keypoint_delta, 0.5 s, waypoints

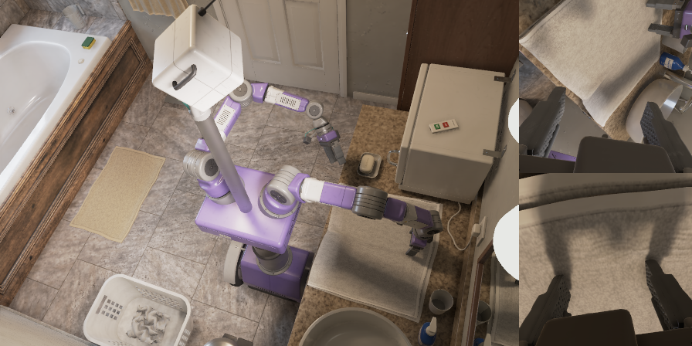R 300 1682 625, -16 99 5, -32 0 -95, 80. L 43 1499 924, 31 67 -68, 36 -74 -57, 80. Camera 2567, -16 85 51, 98 18 0

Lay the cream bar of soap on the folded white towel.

R416451590476497497543506496 L455482512492500496497500499
